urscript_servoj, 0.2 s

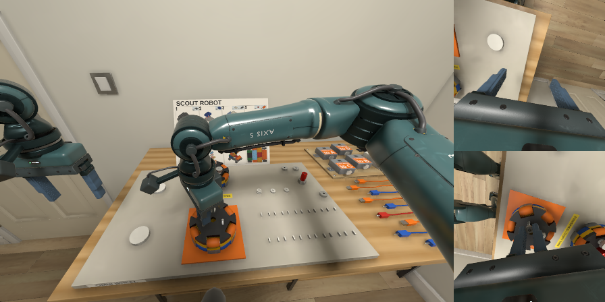R joints 107 10 -95 106 -75 84 -26, 346 34 104, 1 0 -100, 86 51 0, 15. L joints 109 71 -90 114 -77 104 -134, 385 323 158, 0 0 -100, -1 100 0, 90. Torso joints 297. Base. Head -4 32. Camera 119 -6 426, 84 -6 -53, -7 -100 0
servoj([1.8653, 0.1807, -1.6586, 1.8477, -1.3054, 1.4642, -0.4624]) # right
rq_move(221) # right
servoj([1.8938, 1.2324, -1.5634, 1.9914, -1.3451, 1.8081, -2.3429]) # left
rq_move(46) # left
set_torso([0.297])
set_base([0.000, 0.000, 0.0000])
set_head([-0.0694, 0.5611])

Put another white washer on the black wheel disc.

servoj([1.8598, 0.1718, -1.6625, 1.8469, -1.3120, 1.4580, -0.4557]) # right
rq_move(235) # right
set_base([0.000, 0.000, -0.0001])
set_head([-0.0674, 0.5641])
